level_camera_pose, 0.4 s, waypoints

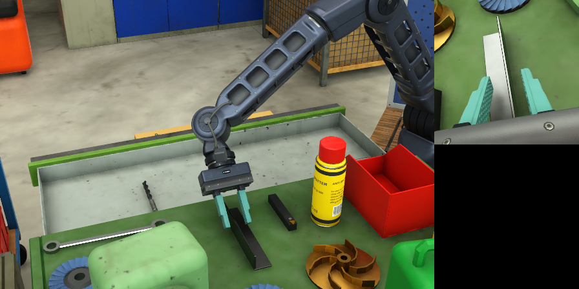R 27 772 958, 24 67 -71, -95 0 -32, 38. Camera 911, -1 52 86, 100 2 0
R507693490524567429405500468038

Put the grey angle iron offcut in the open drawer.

R508697487524566429405501469035
